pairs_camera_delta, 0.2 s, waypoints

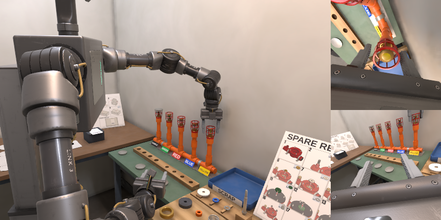R -39 255 931, 19 -25 95, 98 5 -18, 66. L 245 113 1271, 0 97 26, 100 1 -4, 65. Base. Camera 668, 1 -97 -25

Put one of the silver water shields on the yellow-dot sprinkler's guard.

R: position x=+0 y=+0 z=+0 rotation rx=+0.0 ry=+0.1 rz=+0.0 | L: position x=+0 y=-1 z=+0 | base forward=+0 left=+0 turn_left=+0.0
